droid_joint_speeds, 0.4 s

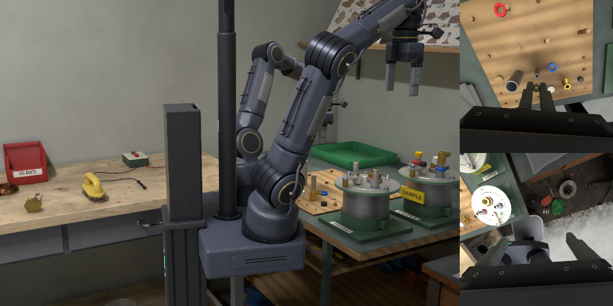R joints -18 17 16 59 -23 114 25, 413 -161 495, 0 0 -100, 0 -100 0, 110. L joints 16 23 -13 81 -14 68 -27, 449 464 216, 0 0 -100, -5 -100 0, 12. Torso joints 567. Base. Camera -293 -1360 655, 19 95 -25, 98 -20 -1

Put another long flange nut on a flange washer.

[0.00, 0.00, 0.00, 0.00, 0.00, 0.00, 0.00, 0.00, -0.64, 0.12, -0.10, -0.09, 0.02, 0.15, 1.68, 1.00, 0.000, 0.000, 0.000, 0.000]
